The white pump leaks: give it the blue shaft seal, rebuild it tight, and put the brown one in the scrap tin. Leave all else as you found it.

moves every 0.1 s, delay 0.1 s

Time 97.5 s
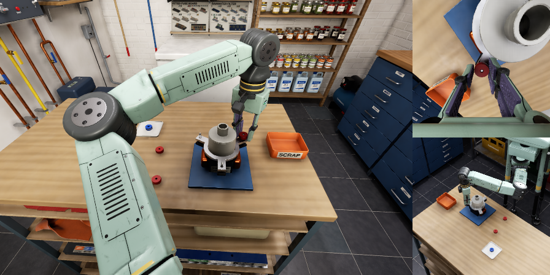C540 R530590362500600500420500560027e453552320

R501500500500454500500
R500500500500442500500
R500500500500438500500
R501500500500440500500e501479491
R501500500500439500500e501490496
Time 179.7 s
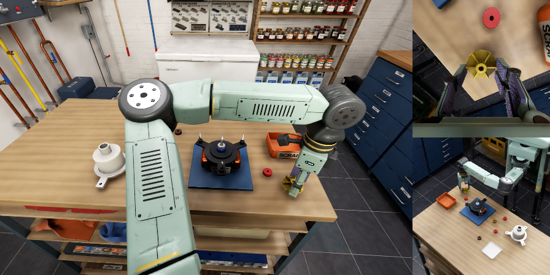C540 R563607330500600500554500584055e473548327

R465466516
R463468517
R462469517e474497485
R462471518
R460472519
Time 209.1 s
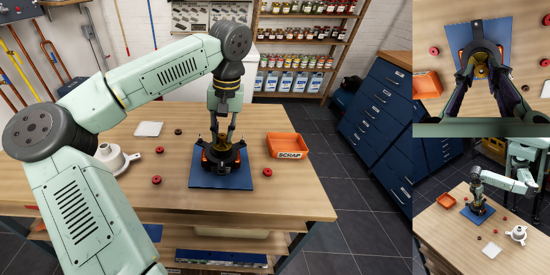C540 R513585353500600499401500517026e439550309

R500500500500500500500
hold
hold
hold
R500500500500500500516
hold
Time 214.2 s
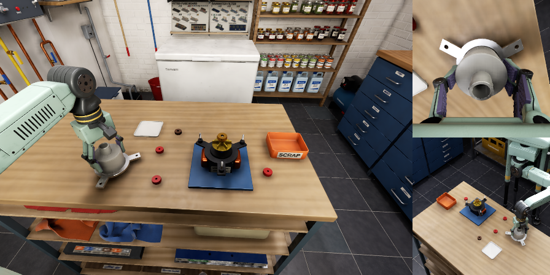C540 R425606352500600500446500416079e411560264

R507481500
R518472501
R528469501
R535469501
R538473501
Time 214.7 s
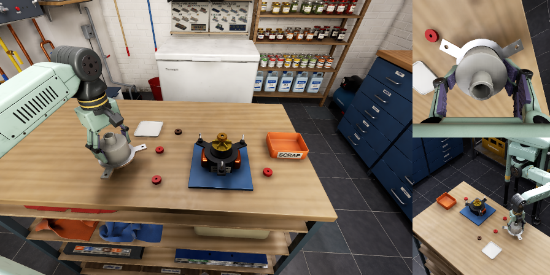C540 R434594352500600500446500416079e413554266

R540476501
R540477500
R541478500
R541479501
R542479501
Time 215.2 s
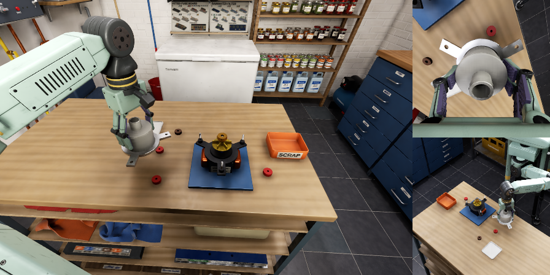C540 R455582352500600500446500416079e418546273

R543480501
R542482501e516482515
R544483501
R544484501
R544485501e516498526
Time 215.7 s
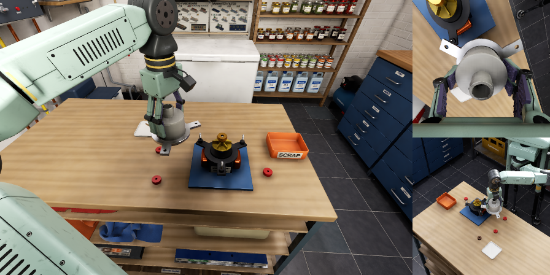C540 R479572353500600500446499416079e427537282

R544486501e517501528
R543488501
R545491501
R545495500e521501527
R537504501e515509525
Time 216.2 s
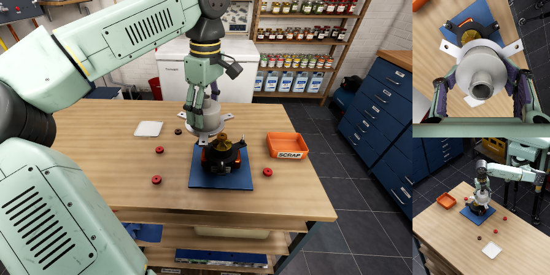C540 R503566354499600499446499416079e438533295

R527512501e510508517
R515513500
R505508500
R500504500
hold
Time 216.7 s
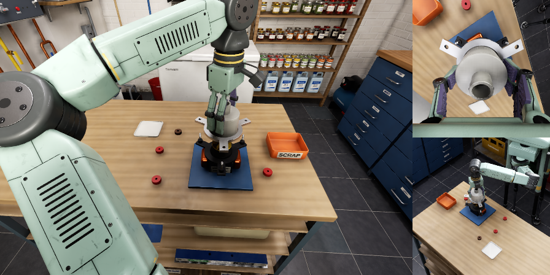C540 R513571354500600500446500416079e443536303

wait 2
R500499499
R500501499501501500500
R500502499
R500503499
R500504499
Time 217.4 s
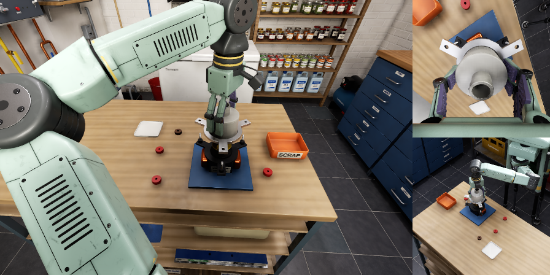C540 R513572354500600501445500416079e442537303

R500505500
R500505500
R500505500
R500505500
R500505500
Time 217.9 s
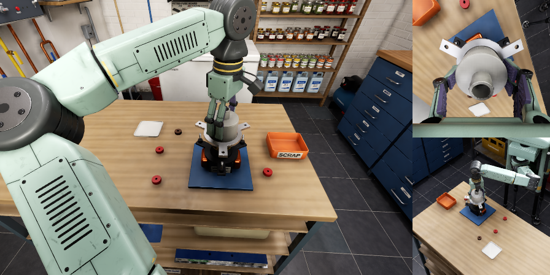C540 R513575353500600501445501416079e441538303

R500504500
R500504500
R500505500
R500505500
R500504500
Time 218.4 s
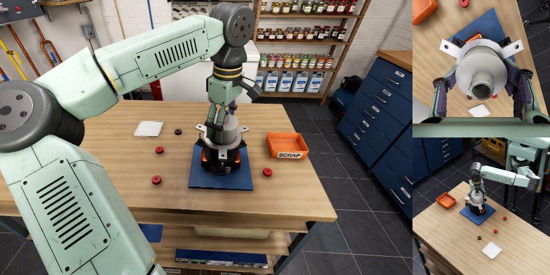C540 R513578353500600501445500416079e440539304

R500504500
R499505499
R499505499
R500504500
R500504500
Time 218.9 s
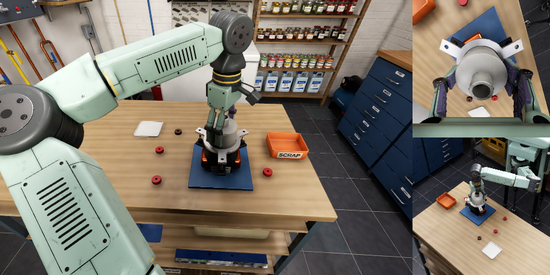C540 R513581353500600501445501416079e440541304

R500505500
R500505500
R500505500
R500504500
R500504500
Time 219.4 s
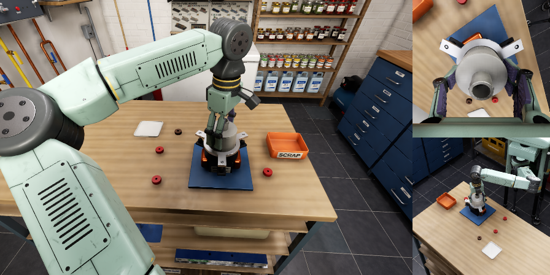C540 R513585353500600501445500416079e439542304

R500504500
R500505500
R500505500
R500505500
R500504500
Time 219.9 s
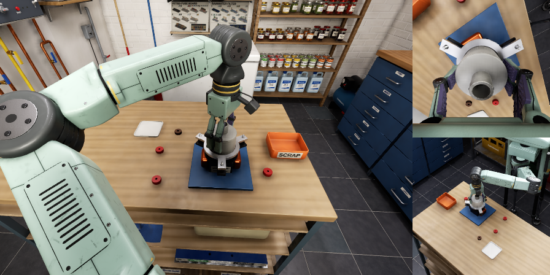C540 R513587353500600501445501416079e439543304

R500503499
hold
R500500500
hold
hold
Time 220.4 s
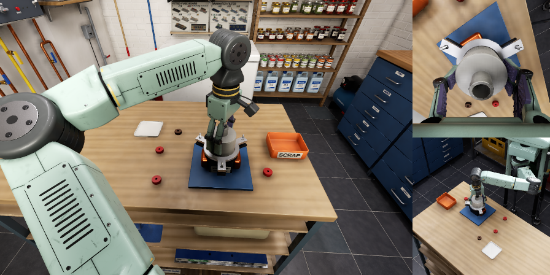C540 R513589353500600500446500416079e438544304

R500500500500500500510
hold
hold
hold
hold
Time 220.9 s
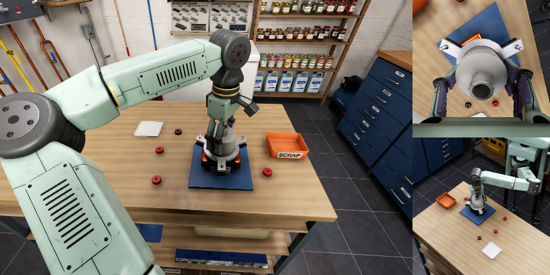C540 R513589353500600500445500416079e438544305

hold
hold
hold
R500495500
R500486500
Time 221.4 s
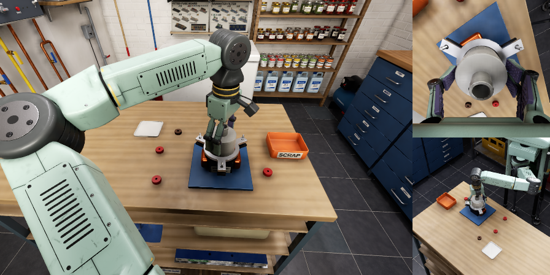C540 R513589353500600500446500416089e438544304

R500477500
R500471500
R502469500
R503468499500499500500
R513472496500492500500
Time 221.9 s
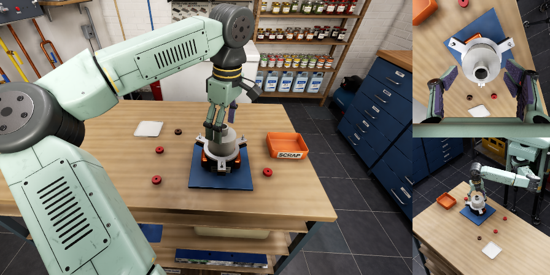C540 R513577353500600500446500416089e441539304

R528481493500480500500e520488509
R539492490500468500460e524488512
R541503490500458500460e524493514
R541511490500451500460e523502519
R539520491500449500460e521509520
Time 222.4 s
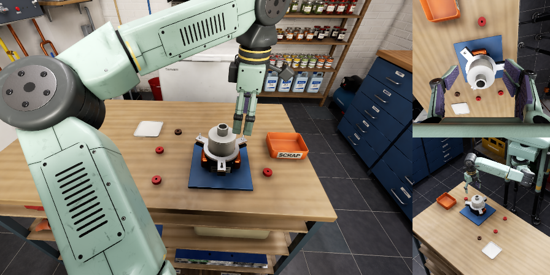C540 R527569350500600500487500401082e451532308

R534526492500449499500e517514520
R529533492500448499500e514522522
R525539493500446499500e511520518
R518542496500449500500e507522515
R512542497500455500500e504520512
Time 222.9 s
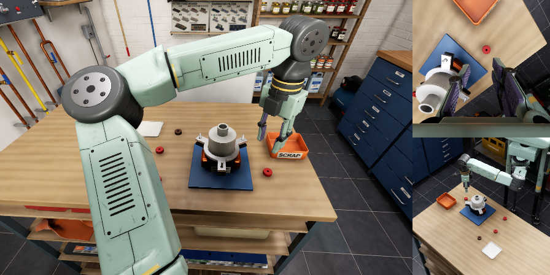C540 R545584345500600500574500433042e461540319

R507541498500467499500
R503534499501480499500
R501520500
R500510500500498500500
hold
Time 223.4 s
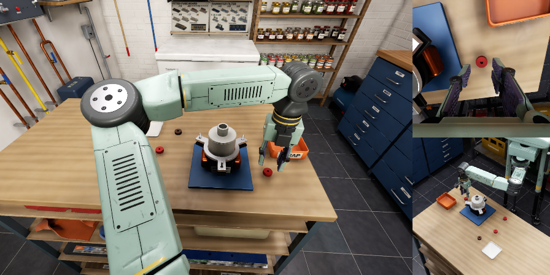C540 R549603344500600501598500478042e461547322

hold
R500500500
hold
R500503500
R500508500500501499500
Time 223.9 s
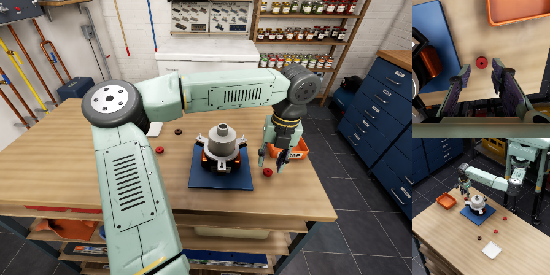C540 R549604344500600500598500478042e461547323

R500514500500502499500
R500519500
R500518500
R501513500
R500507500500500500475
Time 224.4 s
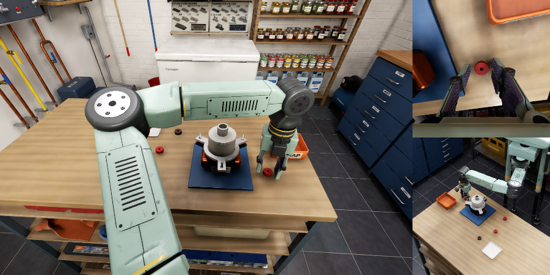C540 R549612344500600500597500476042e461551324

R500503500500499500500
R500501500500498500500
hold
R500500500
hold
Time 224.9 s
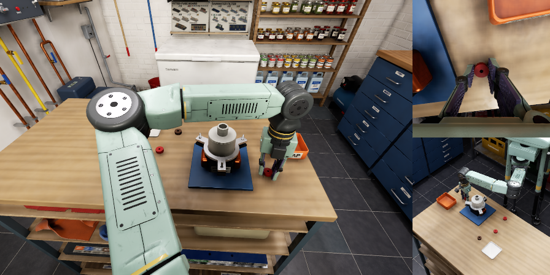C540 R549613344500600500598500478026e461551324

hold
hold
hold
R500490500500498500500
R499480500500494500500
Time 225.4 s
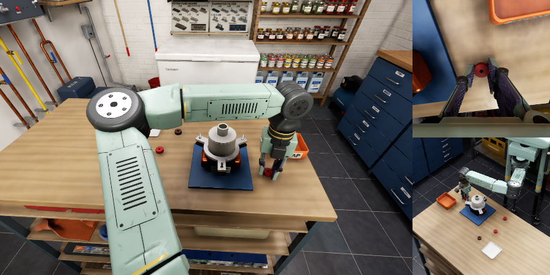C540 R549613344500600500598500478026e461551324

R498472502500483500500e501494498
R496468504500470500500e500495498
R494466506500459500500e499485493
R492466508500453501500e500487494
R489467510499449500500e498487493
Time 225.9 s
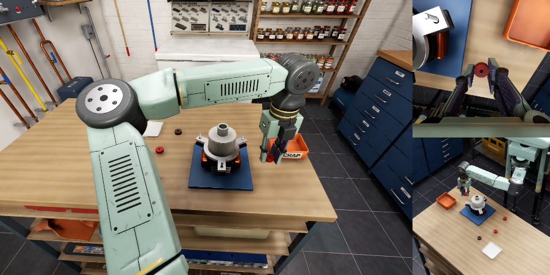C540 R547597346501600501596499528026e460546321

R486471513499449500500e496490493
R483474516500448500500e496491493
R481478517500449500500e495487490
R478483520500451500500e494482487
R477489522500455500500e494484487
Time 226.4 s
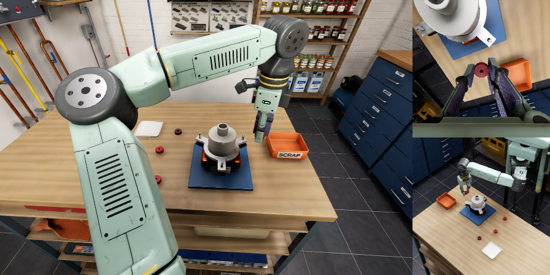C540 R538582354501600500532500595026e458540317

R479501520500467500500e494493492
R483512516500479501500
R491514509500490500500
R497509503
R499504500
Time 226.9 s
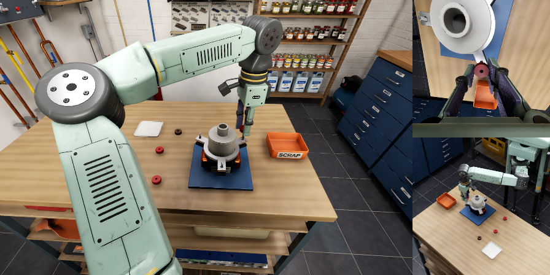C540 R530585362501600500488500599026e455537313

hold
R500501500
hold
R501500500500499500500
R501501500500492501500
R501502500500487501500
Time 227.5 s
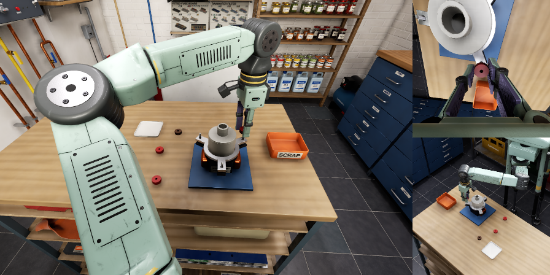C540 R530586362500600500487500599026e455537314

R501504500500491500500
R500505500
R500506500
R500506500
R500505500
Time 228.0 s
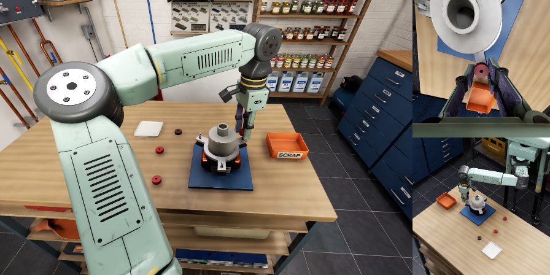C540 R530588362500600500476500597026e455537313

R500505500
R500506500
R500506500
hold
hold
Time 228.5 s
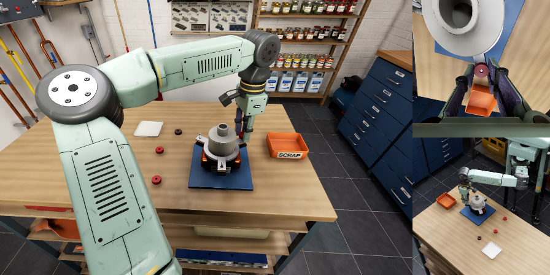C540 R530591362500600500476500597026e455538314

R500500500500524500500
R500500500500549500500
R500500500500560500500e497523511
R500500500500560500500
R500500501500561500500
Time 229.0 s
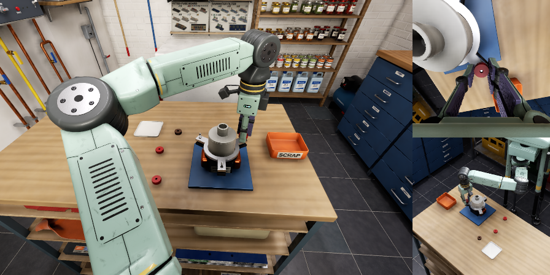C540 R530591362500600500543500590026e454543316

R500500501500560500500
R500500501500560500500
R501500501500560500500e501509504
R501500501500560500500e501504502
R501500501500559500500e502502502
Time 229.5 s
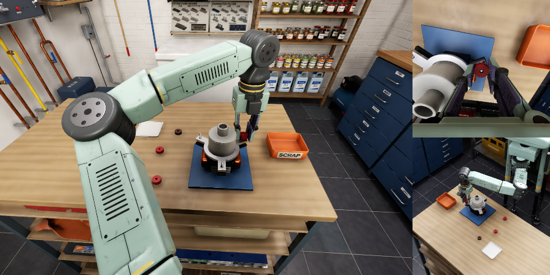C540 R530591362500600500600500500026e453552320

R501500501500559500500e501498500
R501500501500560500500
R502500501500560500500e501499500
R502500501500561500500e502498500
R502500501500559500500e501499500
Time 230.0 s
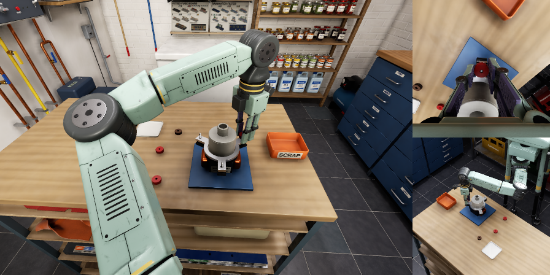C540 R530591362500600500544500410026e453552320

R502500501500559500500e501498500
R502500500500560500500
R502500500500561500500e500497499
R502500500500561500500
R502500500500561500500e500500500
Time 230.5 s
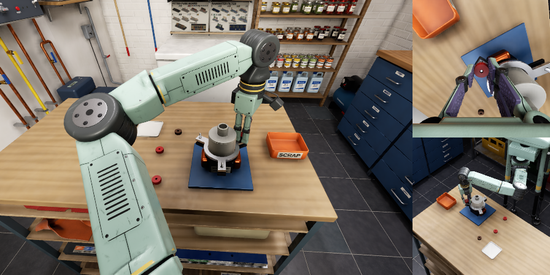C540 R530591362500600500440500420026e454552320

R502500499500562500500e500500500
R502500499500561500500e500500500
R501500499500561500500e500497499
R501500499500560500500
R501500499500560500500
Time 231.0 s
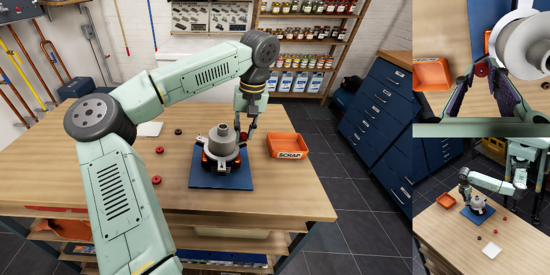C540 R530591362500600500402500520026e453552320

R501500499500556500500
R501500499500535500500
hold
R501500500500502500500
hold
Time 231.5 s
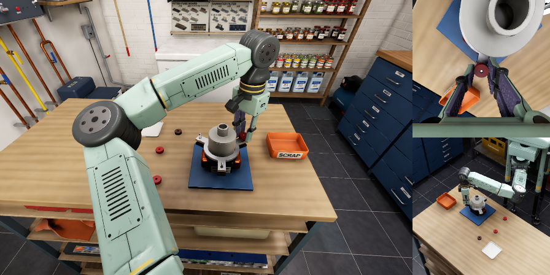C540 R530591362500600500435500576026e454557322

R501500500500499500510
R501500500500494500506
R501500500500485500500
R500500501500467500500
R499500501500449500500e498484493
R500500500500441500500
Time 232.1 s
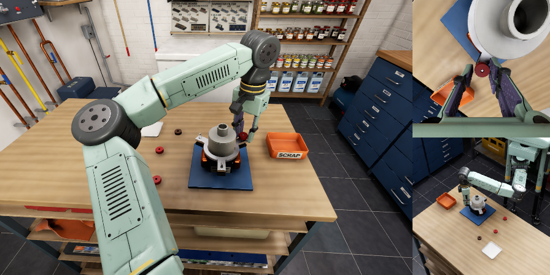C540 R530591363500600500418500557032e454556322

R500499500500440500500
R500500500500439499500
R500500500500440499500
R499500500500439500500
R500499500500439500500e500493497
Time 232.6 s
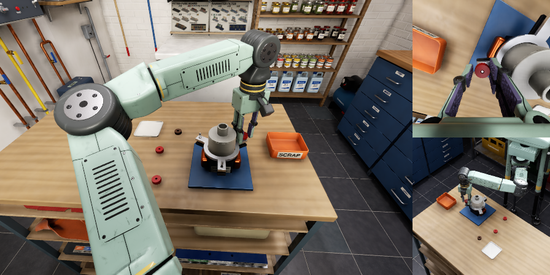C540 R530591363500600500412500452032e454546318

R500500501500438500500e499497498
R500500500500439499500e499502500
R499500500500440500500e499499499
R500500500500440500500e499502501
R500500500500440500500e500498499
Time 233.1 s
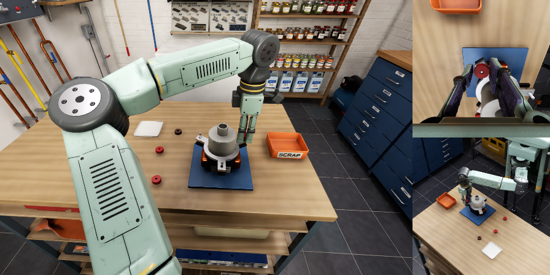C540 R530591363500600500506500400032e454544317

R500500500500439500500e499502500
R500499500500440500500e500499499
R500500500500440500500e500502501
R500500500500439500500e500498499
R500500500500440500500e499501500
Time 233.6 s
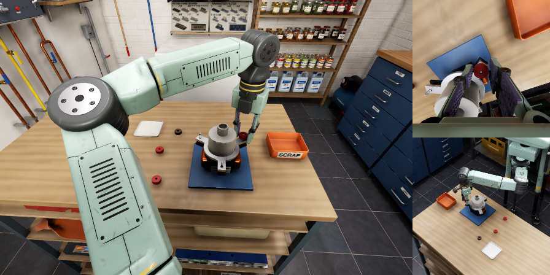C540 R530591363500600500593500463032e454544317

R500500499500440500500e500498499
R500501499500439500500e500502501
R500500500500438500500e500498499
R500500500500443500485e500502501
R500499500500462500500
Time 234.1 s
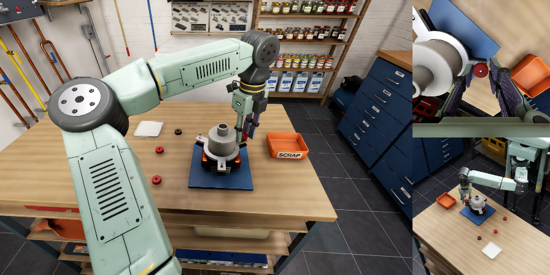C540 R530591362500600500574500568032e454543316

R500500500500486500500
R500500500500519500500e499509504
R501500501500546500500
R501500501500558500500
R501500501500561500500
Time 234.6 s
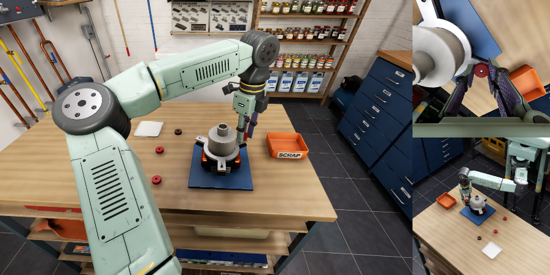C540 R530591362500600500573500569026e453547318

R501500501500561500500
R501500501500561500500e500505502
R501500501500562500500
R501500501500561500500e500497499
R501500501500563500500
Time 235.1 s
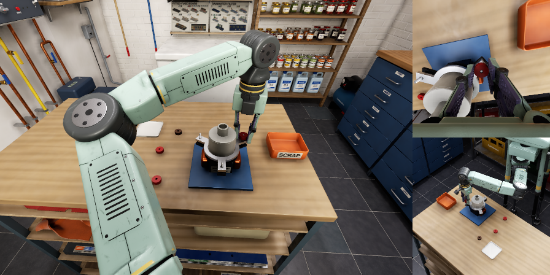C540 R530591362500600500594500465026e453553321

R501500501500563500500e500497499
R502500501500562500500e501497499
R502500501500560500500
R502500501500561500500e501499500
R502500501500562500500
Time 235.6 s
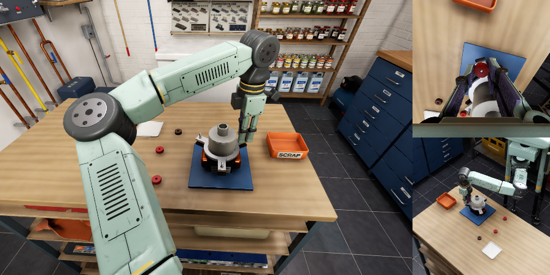C540 R530591363500600500509500400026e454553321

R502500501500561500500e500497499
R501500500500562500500e501498500
R501500500500561500500e500499500
R501500500500560500500e501498500
R501500500500561500500
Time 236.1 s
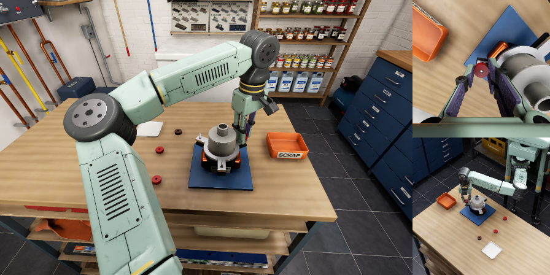C540 R530591362500600500413500450026e453553320

R501500500500561500500e501499500
R501500500500561500500e501498500
R501500500500556500500
R501500500500537500500
hold
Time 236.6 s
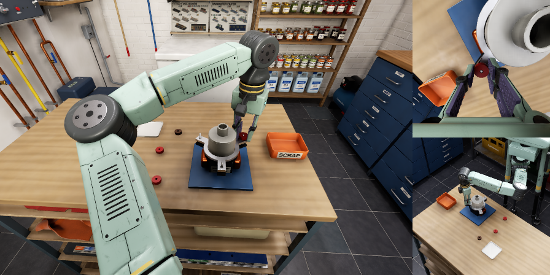C540 R530591362500600500416500554026e453554321

hold
hold
R501500501500494500510
R501500501500486500506
R501500501500467500500
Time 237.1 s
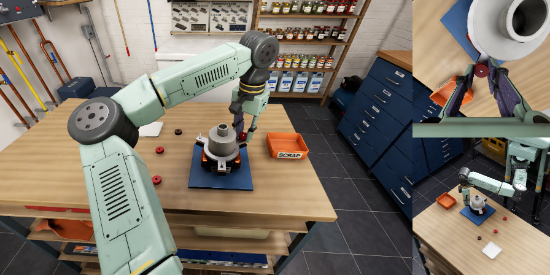C540 R530591362500600500421500562027e453555321

R500500500500449500500
R500499500500441500500
R499500500500439500500
R499500501500439500500
R500500500500439500500
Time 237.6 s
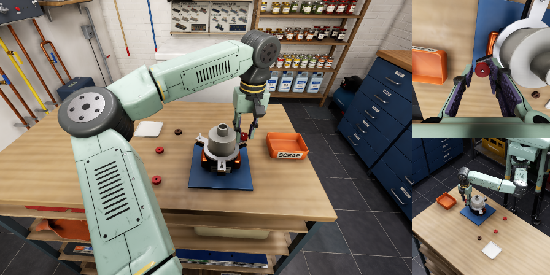C540 R530591363500600500402500479032e453548318

R500500500500440500500e500492496
R500500500500440499500e499498498
R500500500500439499500e499502500
R500499500500439500500e500500500
R500500500500440500500e500501501
